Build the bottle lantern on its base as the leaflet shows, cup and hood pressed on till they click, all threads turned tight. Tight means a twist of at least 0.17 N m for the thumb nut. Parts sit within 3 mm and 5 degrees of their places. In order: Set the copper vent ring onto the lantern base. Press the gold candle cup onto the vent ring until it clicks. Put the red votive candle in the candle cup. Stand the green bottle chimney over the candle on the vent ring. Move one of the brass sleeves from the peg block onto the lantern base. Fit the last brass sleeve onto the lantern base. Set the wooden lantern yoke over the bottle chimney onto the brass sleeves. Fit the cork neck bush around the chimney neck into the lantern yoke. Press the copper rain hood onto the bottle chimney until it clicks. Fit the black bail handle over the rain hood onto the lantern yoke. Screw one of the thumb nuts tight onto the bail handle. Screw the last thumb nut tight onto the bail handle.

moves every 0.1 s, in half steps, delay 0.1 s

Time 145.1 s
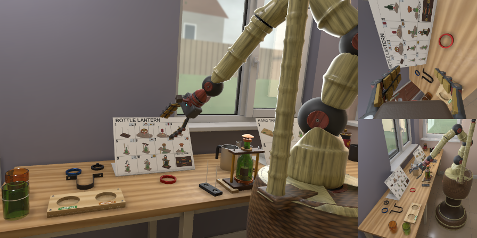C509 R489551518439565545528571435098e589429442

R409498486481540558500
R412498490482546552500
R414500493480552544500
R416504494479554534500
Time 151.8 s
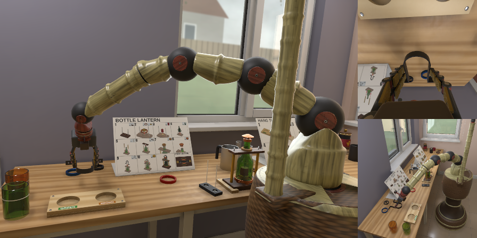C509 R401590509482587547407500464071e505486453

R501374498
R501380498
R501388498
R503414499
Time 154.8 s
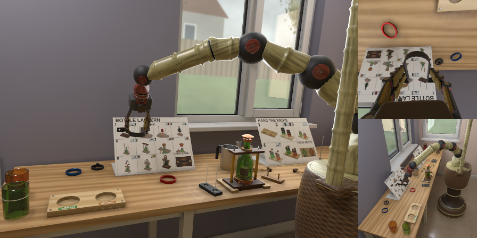C509 R456556531482587546407500464071e568468473

B504431500
B504435501
B503441501
B502447500
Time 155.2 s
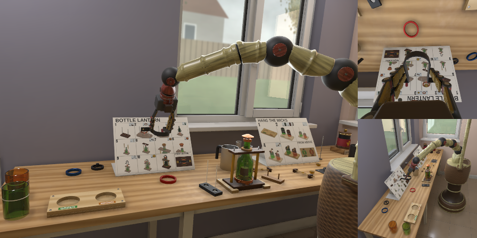C509 R485556542482587546407500464071e599469486

B502455500
B502463500
B502472500
B501481500
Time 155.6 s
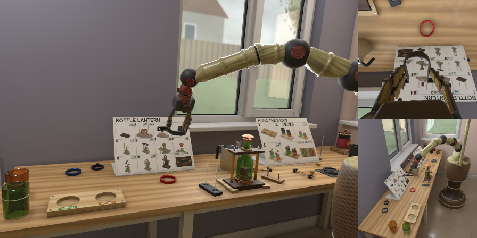C509 R500556548482587546407500464071e611469491

hold
hold
hold
hold
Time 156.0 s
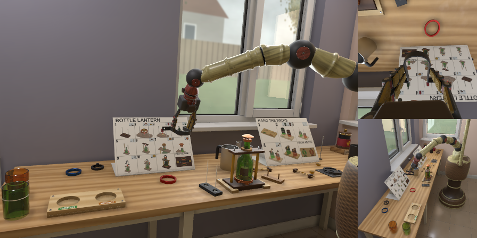C509 R504557549482587546407500464071e616469493

hold
hold
hold
hold
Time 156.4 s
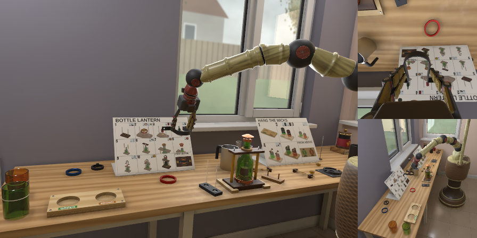C509 R505556550482587546407500464071e616468493

R506476497
R515454494502496497500
R540446486507480483500
R567456478515466469500
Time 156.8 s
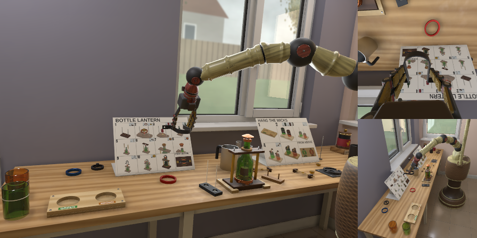C509 R505553549482587547407501463071e618466492

R581464474518456460500
R578466475518450455500
R570468477517448452500
R565472479519448453500
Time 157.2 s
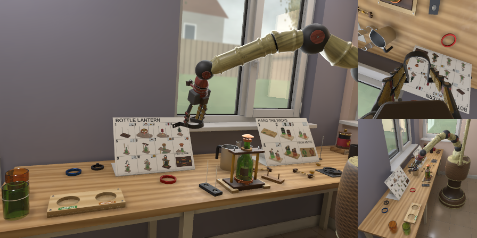C509 R520545545489584553426528439071e625454487

R562472480519448453500
R562472480517448452500
R559472480517450452500
R555474483516450454500
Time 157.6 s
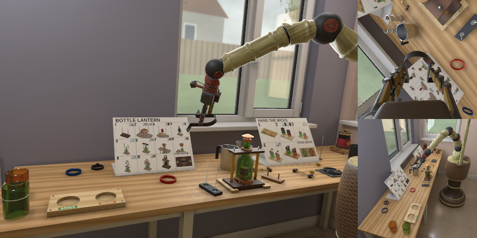C509 R532541540494579562467557425071e632445482

R554476482515450453500
R555474483516450451500
R555474483517450452500
R554474482516450454500
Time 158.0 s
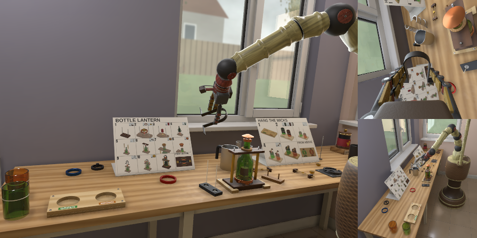C509 R543537537495572569516569429071e640439478

R554474482516450454500
R553474484517450452500
R554474482517450452500
R555474480517452452500
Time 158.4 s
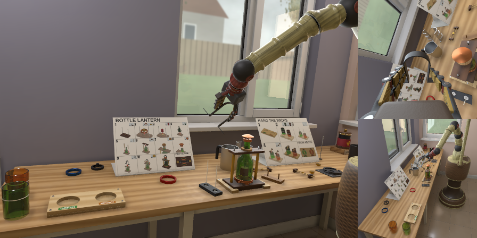C509 R554532533491565576561564453071e649432474

R556476481519452453500
R557476479520452452500
R563478478522452453500
R565478477521452454500
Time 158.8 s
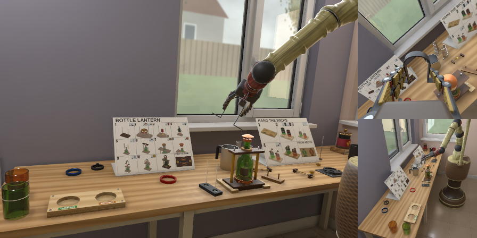C509 R565528529483558580590541489071e660425471

R574488475523454455500
R576500474523456458500
R562528480518468469500
R540548486511482481500
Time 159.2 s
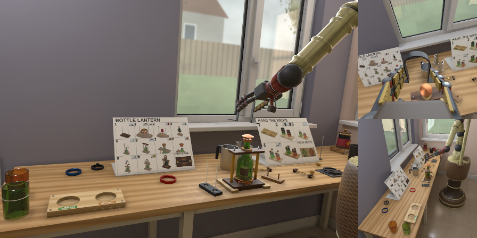C509 R579527524472551581596510527071e674419469

R517552494505494491500
R506536497
R503514499
hold
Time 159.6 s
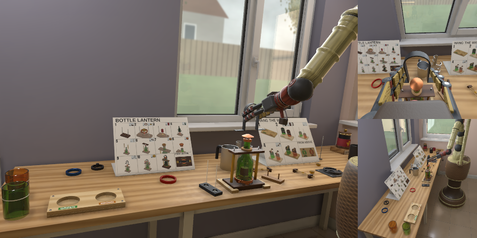C509 R584537523470549582594500535071e671422468

R505494498
hold
hold
hold
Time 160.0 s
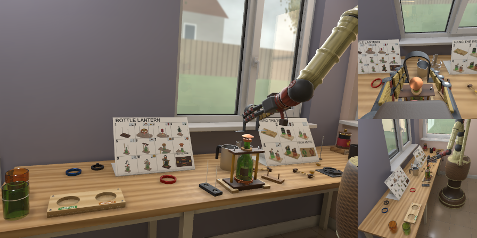C509 R585537523470550581594500535071e671422468

R501496498
R498496499
hold
hold
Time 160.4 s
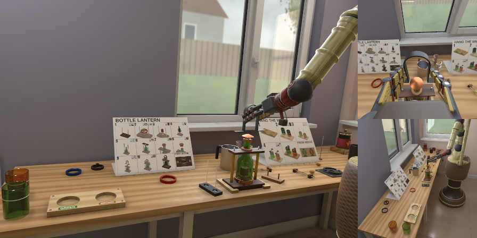C509 R584537523470550582594500535071e671422468

R504496497
hold
R502500497
R499510497500498500500
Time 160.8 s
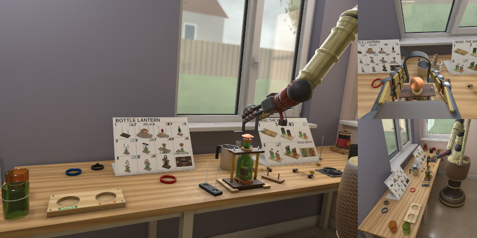C509 R584537523470550582594500535071e671422468

R497524498
R498540499
R501550498502498501500
R501552498
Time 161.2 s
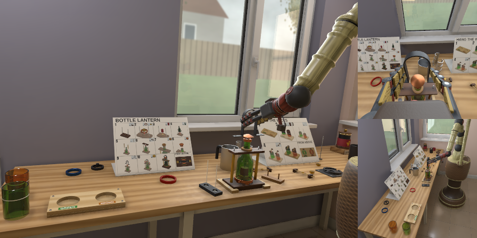C509 R583544523470550581594500535071e666424468

R504542497
R504528497
R504514497
hold
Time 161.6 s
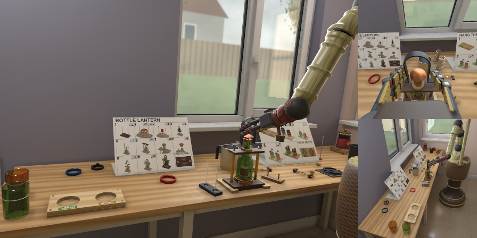C509 R583553522469549581593500536071e659429468

hold
R503496499
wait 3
R505496498
hold
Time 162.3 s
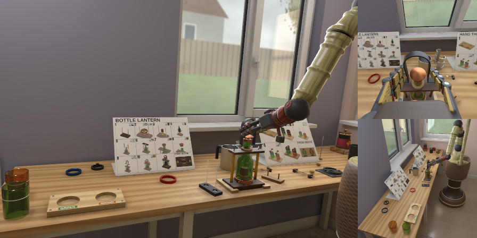C509 R583554522469549581593500536071e658430468

hold
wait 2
R503498499
R503500499
R503502499
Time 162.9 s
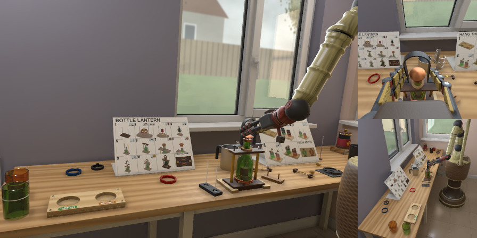C509 R583554522469549581593500536071e658430468

R503502499
R503502499
R503502499
R502504497
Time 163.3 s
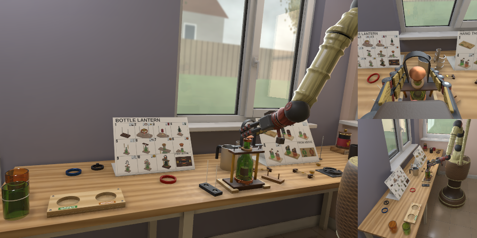C509 R583555523469549581593500536071e657431468

R502504497
R503506499
R503506499
R503510499
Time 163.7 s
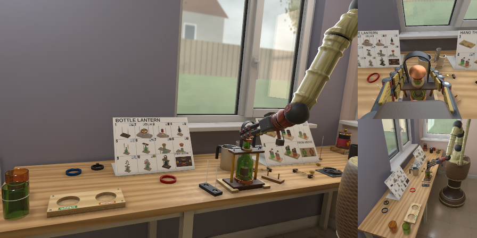C509 R583557522469549581593500536071e656432468

R504514500
R503496499499500502500
R504492500496500503500
hold
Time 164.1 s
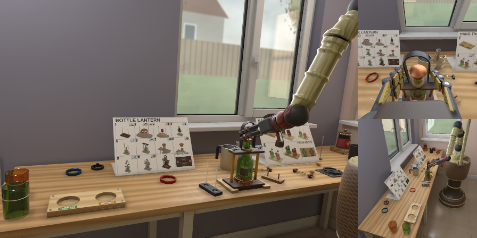C509 R583557522469548582593498536072e654433467

hold
R504496497
hold
R504498500
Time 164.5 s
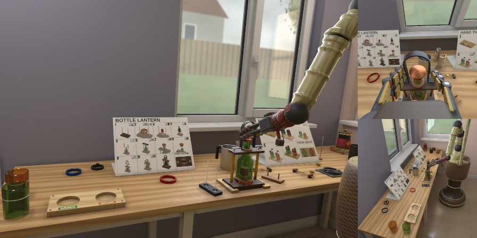C509 R583557523469549581593500536071e656432468

R504502500
R504506500
R504510500
R504514500497500501500
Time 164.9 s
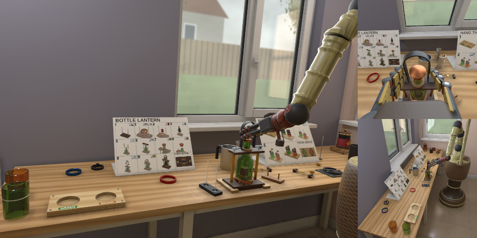C509 R583557522469549582593499536071e655432468

R504518500
R504496500497500501500
hold
hold
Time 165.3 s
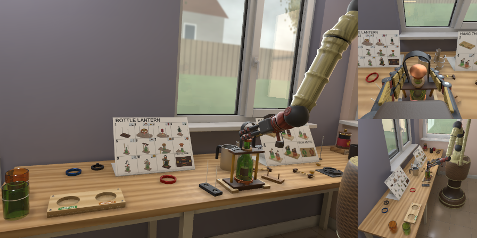C509 R583558522469548582593498536072e654433467

hold
hold
hold
R504498500499500502500
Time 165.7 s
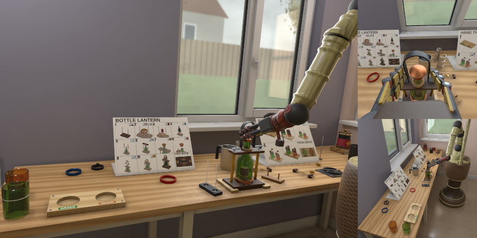C509 R583557522469549581593500536072e655432468

R503498502
hold
R501498498500500500500
hold
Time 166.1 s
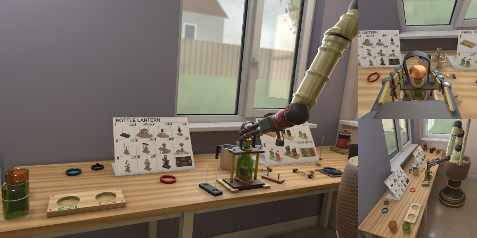C509 R583557523468549581593500536072e655432468

R502498497
R505498496
R506498497
hold
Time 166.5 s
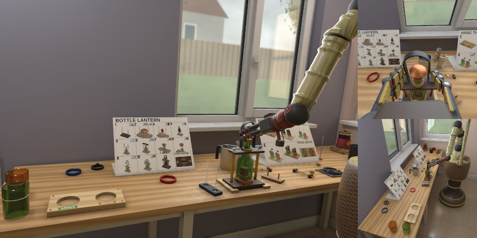C509 R583557522468549581593499537072e655432468

R507498499
R508498502
R507498504
R505498503
R503498504
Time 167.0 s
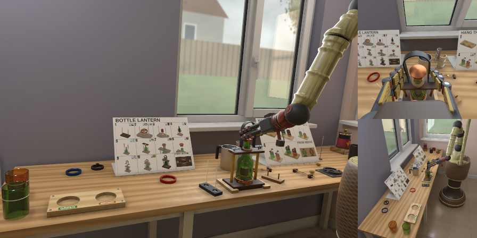C509 R583557522468549581593500537072e656432468

R503498502
R504498500
R504498497
hold
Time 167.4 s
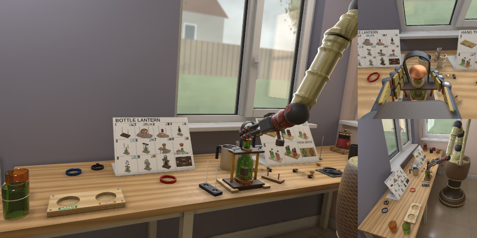C509 R583557523468549581593500537072e655432468

hold
R505500498
R504504500
R504508500
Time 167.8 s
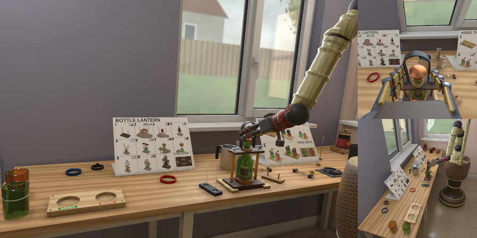C509 R583557522468549581593500537072e655432468

R504514500
R503496499500500500500
R504496500497500501500
hold
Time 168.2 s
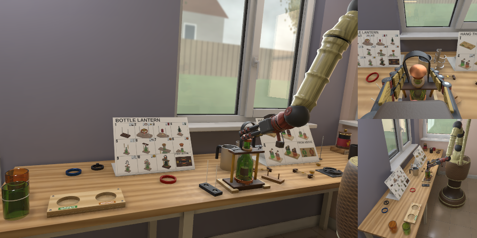C509 R583558522469548582593498537072e654433467

R504496500
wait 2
R504498500499502502500
R504500500497502501500
R505506498
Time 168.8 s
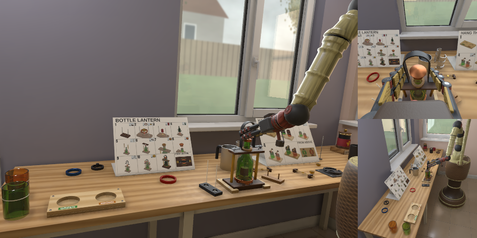C509 R583557522468549581593499537072e655432468

R505510498
R505516498
R504518500
R504496500497500501500
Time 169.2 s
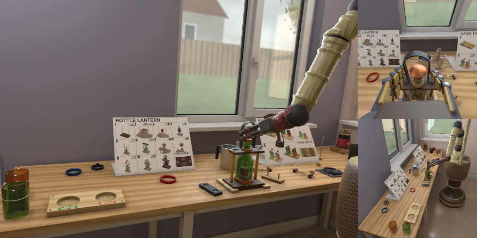C509 R583558522469548582593498537072e654433467

hold
hold
hold
hold
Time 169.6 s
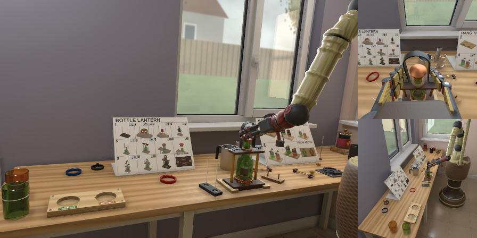C509 R583558522468549581593499537072e655432468

hold
R505498503497502501500
R503500504
R501500503499502502500
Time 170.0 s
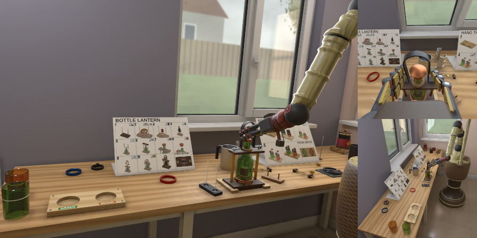C509 R583558522468550581593499537072e655432468

R501500498
R500500496
R501500494
R506500494
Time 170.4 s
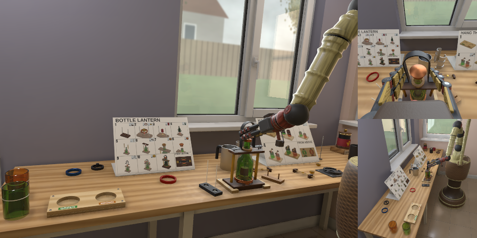C509 R583558522469549581593498536072e655432468

R507498495
R510498499
hold
R509500505
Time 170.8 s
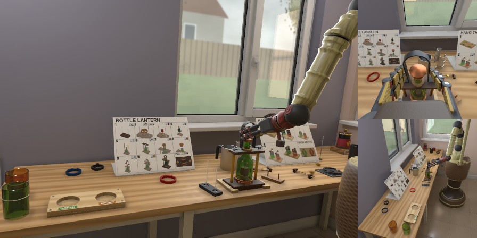C509 R583558522468549581593499537072e655432468

R506500506
R503500506
R500500504
R502500501
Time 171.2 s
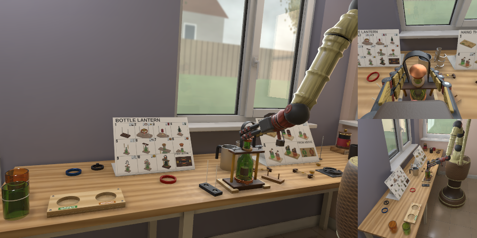C509 R583557522469550581593499536072e655432468

R504500497
hold
hold
R505500498
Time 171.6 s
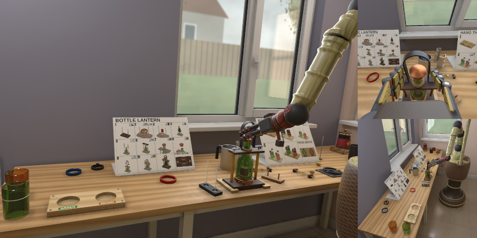C509 R583558522469549581593499536072e655432468

R504504500
R504506500
R504510500
R504514500
R503496499500500500500
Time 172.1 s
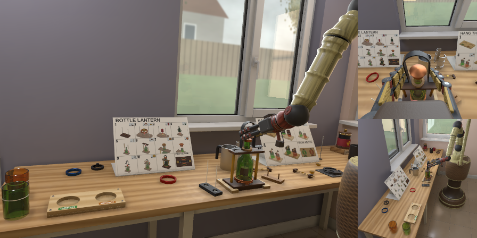C509 R583558522469548582593499536072e654433468

R504496500497500501500
hold
R504496500
hold
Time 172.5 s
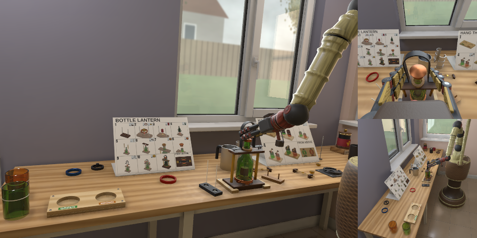C509 R583558522469549582593499536072e655432468

hold
R504498500499500502500
R504500500
R504504500
R504508500
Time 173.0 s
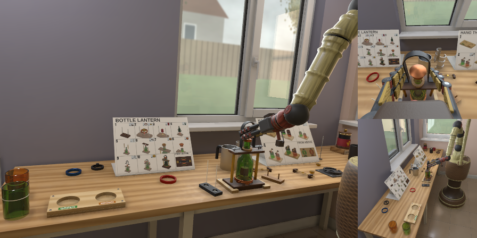C509 R583558522469549582593499536072e655432468

R504512500497500501500
R504516500
R503496499500500500500
R503496502497500501500
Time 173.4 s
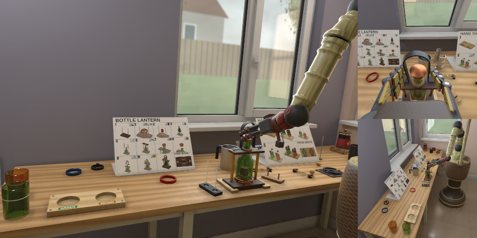C509 R583558522469548582593498536072e654433467

hold
hold
hold
hold
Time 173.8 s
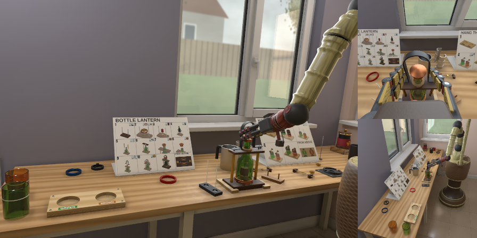C509 R583558522469549581593499536072e655432468

R504496500498500503500
R503496502498498503500
R503498502499496502500
R502498501
R500496500500498500500
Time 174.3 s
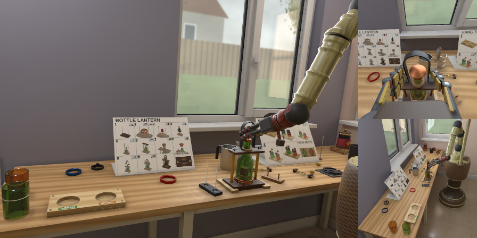C509 R583558523467550580593500538072e656432468

R500494500500498500500
hold
R503496499502500501500
hold
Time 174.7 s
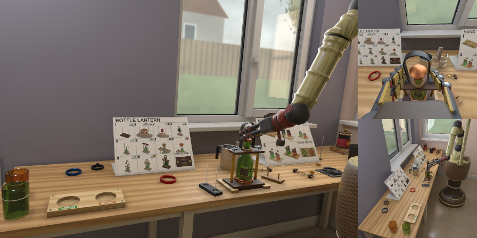C509 R583558523466550580592500539072e656432469

hold
hold
R504498497501500503500
R505500498500500504500
R505500498499500506500
